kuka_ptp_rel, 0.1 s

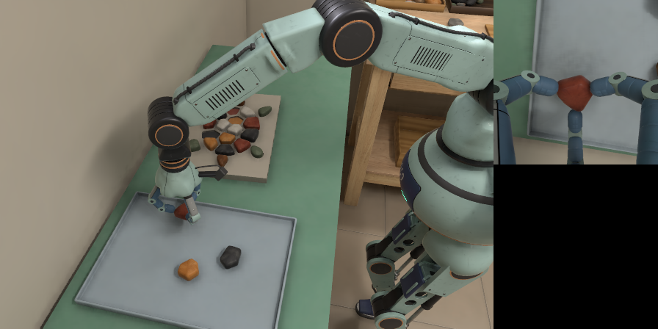R joints -16 59 60 -2 58 -51, 631 185 49, 0 -1 -100, 37 93 -1, 39, tips 0 -30 133, 24 12 133, -24 13 133. Torso joints 322. Base. Camera 418 768 765, 9 -72 -69, -99 -10 -1

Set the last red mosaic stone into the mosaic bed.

PTP_REL {A1 -0.02, A2 0.03, A3 -0.05, A4 -0.01, A5 0.03, A6 0.02}
GRIP(24.9)
